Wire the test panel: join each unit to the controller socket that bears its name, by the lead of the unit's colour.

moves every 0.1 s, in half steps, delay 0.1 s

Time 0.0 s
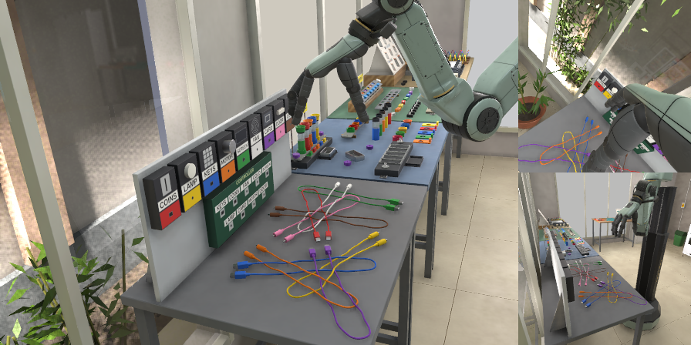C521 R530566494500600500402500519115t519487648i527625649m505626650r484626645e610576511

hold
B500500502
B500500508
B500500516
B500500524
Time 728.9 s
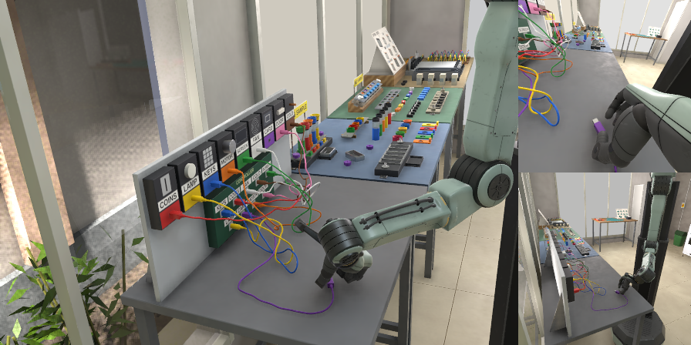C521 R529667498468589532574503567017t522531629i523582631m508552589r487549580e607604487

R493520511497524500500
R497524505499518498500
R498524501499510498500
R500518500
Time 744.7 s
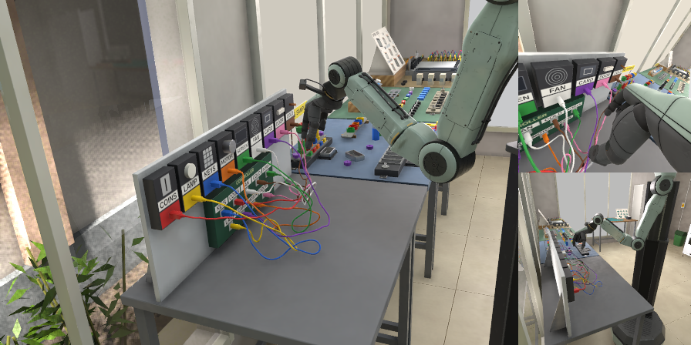C521 R527610596469595498489498599047t520511649i519602650m508552590r487549579e598601512

R554498414499442496500
R551502417499444496500
R549504424499450496500
R537504441499460496500
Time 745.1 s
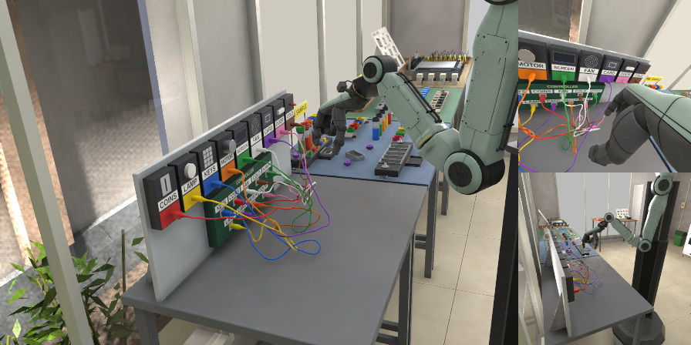C521 R539610577476596488450498587047t520511649i519602650m508552590r487549579e610604501

R525504461497472497500
R512504480499486498500
R503502495
hold
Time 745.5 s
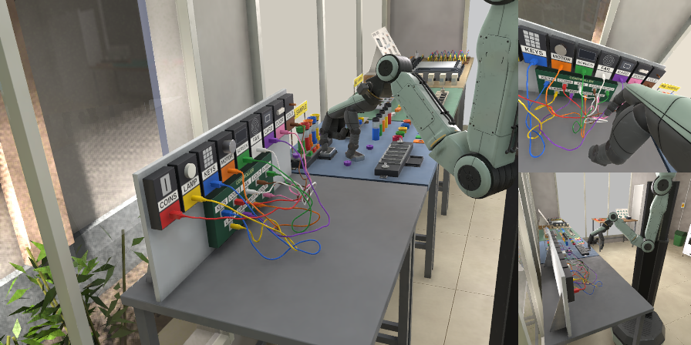C521 R544610569480597484436499577047t520511649i519602650m508552590r487549579e614605496

hold
hold
hold
hold
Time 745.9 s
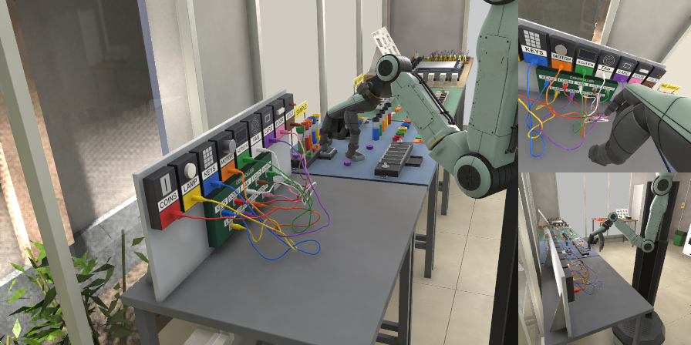C521 R544610569480597484436500577047t520511649i519602650m508552590r487549579e613605496

hold
hold
hold
hold
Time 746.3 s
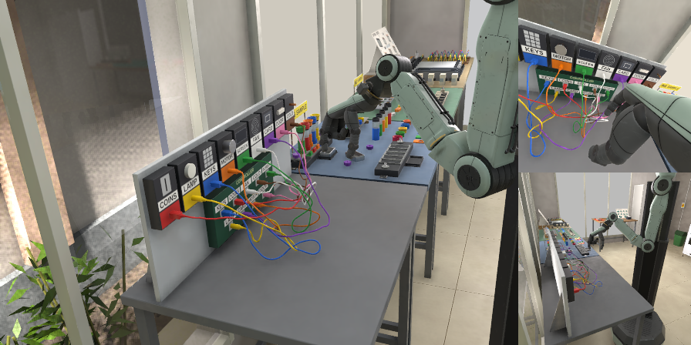C521 R544610569480597484436500577047t520511649i519602650m508552590r487549579e613605496

done
